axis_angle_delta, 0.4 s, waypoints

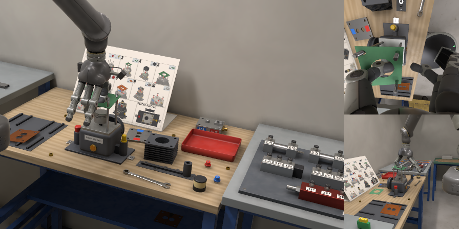R 499 -110 960, 6 1 -100, -98 -19 -6, 37, tips 0 -28 158, 30 120 161, 0 32 163, -30 125 157. Base. Camera -695 -1052 1596, 81 44 -39, 51 -86 9

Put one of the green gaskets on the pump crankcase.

position: 0.2 0.1 0.0; rotation: 0.23 -0.97 0.00 0.8; gripper: 3.1; thumb: 0.0 -0.1 -0.2; index: 0.0 0.5 -0.4; middle: 0.0 -0.7 -0.3; ring: 0.0 0.0 0.0
